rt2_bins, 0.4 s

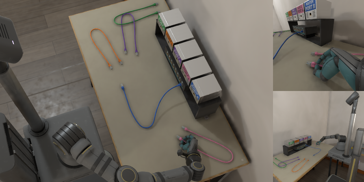R 535 -83 805, -31 64 -70, 90 43 0, 0, tips 14 31 91, 16 47 92, 5 37 56. Base. Camera 123 -491 2351, 17 42 -89, 94 -35 2

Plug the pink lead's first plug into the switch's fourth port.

0 128 128 133 128 128 128 255 129 128 127 128 127 127 128 129 126 128 128 128
